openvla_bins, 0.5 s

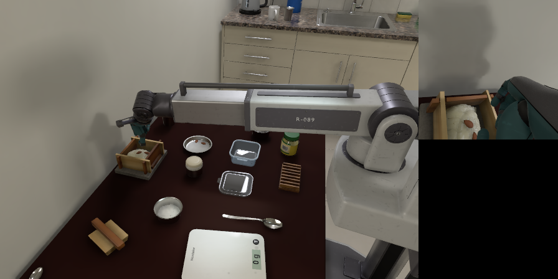R -260 3 1121, 0 82 58, -47 -51 72, 21, tips 17 20 106, 17 76 105, 7 36 86, -9 31 78, -18 32 70. Base. Camera 768, 0 -81 -58

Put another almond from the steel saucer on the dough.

163 99 93 128 128 128 59 128 128 128 128 128 128 128 128 128 128 128 128 128 128 128 128 128 128
